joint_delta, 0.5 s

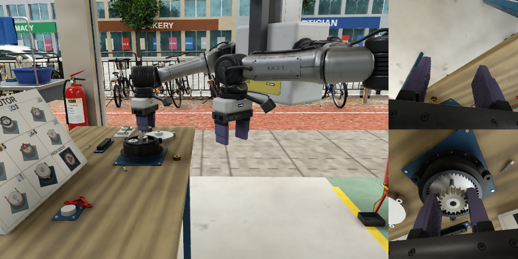R joints 71 37 -74 109 77 -99 124, 487 -144 127, 0 1 -100, 82 58 0, 38. L joints 94 57 -97 128 90 -86 -14, 407 234 169, 0 0 -100, 100 9 0, 60. Torso joints 335. Base. Camera 880 806 399, -51 -82 -27, -85 53 -1

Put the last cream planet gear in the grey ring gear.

R481505491497477516499462 B500500500
